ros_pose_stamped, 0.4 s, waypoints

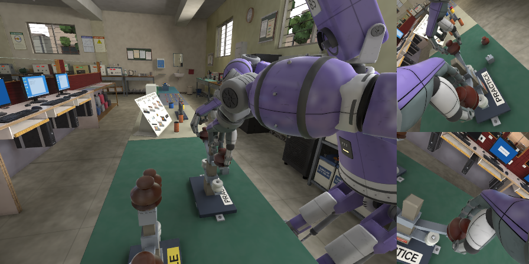R 525 -91 214, -1 0 -100, 99 12 -1, 42, tips 14 18 124, 24 75 125, 6 75 125, -10 43 56. L 484 106 213, -1 1 -100, -29 96 1, 43, tips 15 -16 125, 24 -74 125, 6 -73 125, -10 -42 56. Base. Camera 557 574 456, -1 -94 -34, -100 0 2
right_pose: {position: {x: 0.5250, y: -0.0912, z: 0.2137}, orientation: {x: -0.663, y: -0.748, z: 0.004, w: 0.006}}
right_gripper: {position: 0.0425}
right_thumb: {thumb_x: 0.0137, thumb_y: 0.0175, thumb_z: 0.1242}
right_index: {index_x: 0.0238, index_y: 0.0753, index_z: 0.1252}
right_middle: {middle_x: 0.0063, middle_y: 0.0746, middle_z: 0.1250}
right_ring: {ring_x: -0.0105, ring_y: 0.0426, ring_z: 0.0563}
left_pose: {position: {x: 0.4838, y: 0.1058, z: 0.2135}, orientation: {x: 0.149, y: -0.989, z: -0.006, w: 0.004}}
left_gripper: {position: 0.0425}
left_thumb: {thumb_x: 0.0150, thumb_y: -0.0165, thumb_z: 0.1245}
left_index: {index_x: 0.0238, index_y: -0.0744, index_z: 0.1254}
left_middle: {middle_x: 0.0058, middle_y: -0.0735, middle_z: 0.1254}
left_ring: {ring_x: -0.0100, ring_y: -0.0424, ring_z: 0.0555}
base: {forward: 0.0000, left: 0.0000, turn_left: 0.000}

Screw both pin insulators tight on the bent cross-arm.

right_pose: {position: {x: 0.5264, y: -0.0914, z: 0.2131}, orientation: {x: -0.912, y: -0.410, z: 0.007, w: 0.003}}
right_gripper: {position: 0.0279}
right_thumb: {thumb_x: 0.0176, thumb_y: 0.0355, thumb_z: 0.1212}
right_index: {index_x: 0.0234, index_y: 0.0677, index_z: 0.1241}
right_middle: {middle_x: 0.0059, middle_y: 0.0671, middle_z: 0.1229}
right_ring: {ring_x: -0.0106, ring_y: 0.0422, ring_z: 0.0566}
left_pose: {position: {x: 0.4834, y: 0.1060, z: 0.2139}, orientation: {x: -0.272, y: -0.962, z: -0.003, w: 0.006}}
left_gripper: {position: 0.0282}
left_thumb: {thumb_x: 0.0156, thumb_y: -0.0342, thumb_z: 0.1210}
left_index: {index_x: 0.0227, index_y: -0.0655, index_z: 0.1235}
left_middle: {middle_x: 0.0061, middle_y: -0.0646, middle_z: 0.1226}
left_ring: {ring_x: -0.0099, ring_y: -0.0424, ring_z: 0.0555}
base: {forward: -0.0001, left: 0.0002, turn_left: 0.000}
